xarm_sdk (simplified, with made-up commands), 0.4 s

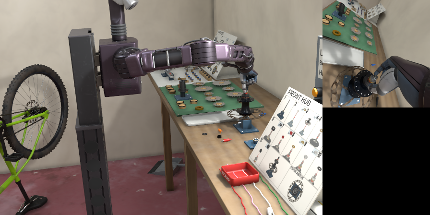R 566 -87 179, 0 -1 -100, 56 83 -1, 14, tips 13 20 104, 13 58 106, 5 36 62, -8 34 55, -18 34 49. Base. Camera -22 -1746 673, 12 94 -30, 99 -15 -6
arm.set_servo_cartesian([565.9, -87.2, 179.3, -179.4, 0.2, 146.2])
arm.set_gripper_position(151)
arm.move_thumb(12.9, 20.4, 104.3)
arm.move_index(12.8, 58.5, 105.7)
arm.move_middle(5.5, 36.1, 61.6)
arm.move_ring(-8.5, 33.7, 55.3)
arm.move_little(-18.4, 33.5, 48.7)
base.move(0.0, 0.0, 0.0)

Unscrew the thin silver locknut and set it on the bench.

arm.set_servo_cartesian([565.9, -85.6, 179.0, -179.6, 0.2, 107.0])
arm.set_gripper_position(152)
arm.move_thumb(12.7, 20.5, 104.3)
arm.move_index(12.8, 58.1, 105.6)
arm.move_middle(5.5, 36.2, 61.8)
arm.move_ring(-8.8, 34.0, 54.7)
arm.move_little(-17.8, 33.6, 49.5)
base.move(0.1, 0.0, 0.0)
